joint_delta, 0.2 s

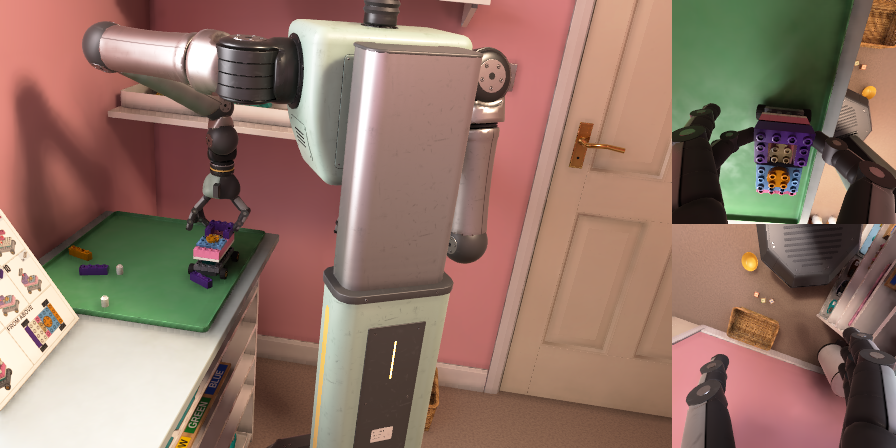R joints -13 3 -15 128 -1 -115 -74, 348 -157 92, 0 0 -100, 0 100 0, 126, tips 0 -75 145, 23 74 147, 0 74 147, -23 74 147. L joints 92 45 -122 120 -61 -16 -135, 413 221 99, 4 -1 -100, -43 -90 -1, 57, tips 0 38 138, 23 -78 145, 0 -36 140, -23 -77 145. Torso joints 755. Base. Camera -959 452 716, 85 -34 -39, -33 -94 9

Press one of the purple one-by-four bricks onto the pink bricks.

R500500500501500500500500 L503502501503497502502485t500477493i500500500m500534488r500499500 B500500500
